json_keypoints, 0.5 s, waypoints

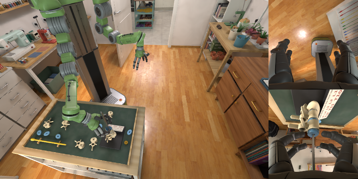R 677 -402 167, 49 42 -76, -65 76 0, 39, tips 18 -27 131, 18 28 131, -18 26 131, -18 -26 131. L 469 195 221, 0 0 -100, 0 -100 0, 126, tips 18 74 147, 18 -74 147, -18 -74 147, -18 74 147. Base. Camera 1051 -551 877, -47 51 -72, 77 63 -6
{"right": {"points": [617.7, -452.1, 258.3, 695.9, -424.7, 166.6, 657.4, -379.5, 166.5], "thumb": [18.3, -27.5, 131.3], "index": [18.4, 28.0, 130.8], "middle": [-18.4, 25.9, 130.8], "ring": [-18.4, -25.7, 130.5]}, "left": {"points": [469.5, 195.0, 340.7, 469.3, 122.1, 220.6, 469.4, 268.2, 220.8], "thumb": [18.4, 74.0, 146.6], "index": [18.4, -74.1, 146.5], "middle": [-18.4, -74.1, 146.5], "ring": [-18.4, 74.1, 146.5]}, "base": [0.0, 0.0, 0.000]}

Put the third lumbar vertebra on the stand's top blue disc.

{"right": {"points": [495.3, -498.8, 267.2, 577.4, -525.3, 175.4, 565.8, -449.4, 175.3], "thumb": [18.3, -36.2, 136.9], "index": [18.4, 36.9, 137.7], "middle": [-18.4, 37.1, 137.5], "ring": [-18.4, -37.1, 137.4]}, "left": {"points": [468.7, 195.0, 341.1, 468.6, 122.0, 221.0, 468.7, 268.1, 221.1]}}
